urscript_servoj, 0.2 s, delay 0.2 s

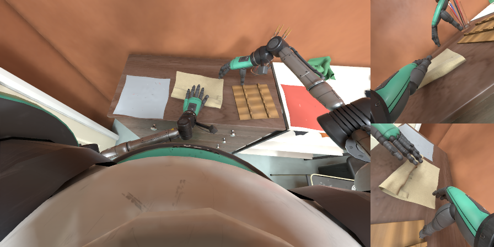R joints 52 32 -55 62 87 -64 -61, 556 -156 214, 0 -2 -100, 27 96 -2, 96, tips 15 -12 123, 21 106 124, 4 106 126, -13 107 122, -28 104 102. L joints 7 25 -61 108 -40 -60 74, 392 1 166, 40 -6 -92, -91 7 -40, 28, tips 54 -104 74, 27 -141 100, 4 -154 102, -18 -145 97, -39 -120 88. Torso joints 356. Base. Head 9 66. Camera 72 9 721, 38 6 -92, 15 -99 0
servoj([0.9154, 0.5534, -0.9528, 1.0818, 1.5190, -1.1215, -1.0703]) # right
rq_move(0) # right
set_thumb([0.015, -0.012, 0.123]) # right
set_index([0.021, 0.106, 0.124]) # right
set_middle([0.004, 0.106, 0.126]) # right
set_ring([-0.013, 0.107, 0.122]) # right
set_little([-0.028, 0.104, 0.102]) # right
servoj([0.1231, 0.4291, -1.0574, 1.8848, -0.6975, -1.0502, 1.2982]) # left
rq_move(181) # left
set_thumb([0.054, -0.104, 0.074]) # left
set_index([0.027, -0.141, 0.100]) # left
set_middle([0.004, -0.154, 0.102]) # left
set_ring([-0.018, -0.145, 0.097]) # left
set_little([-0.039, -0.120, 0.088]) # left
set_torso([0.356])
set_base([0.000, 0.000, 0.0000])
set_head([0.1503, 1.1483])

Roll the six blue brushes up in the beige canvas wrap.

set_ring([-0.013, 0.106, 0.122]) # right
set_little([-0.028, 0.104, 0.103]) # right
servoj([0.0985, 0.4080, -1.0664, 1.7713, -0.8094, -0.9717, 1.4134]) # left
rq_move(180) # left
set_thumb([0.055, -0.104, 0.074]) # left
set_index([0.026, -0.143, 0.097]) # left
set_ring([-0.018, -0.145, 0.098]) # left
set_little([-0.040, -0.122, 0.085]) # left
set_head([0.1475, 1.1474])
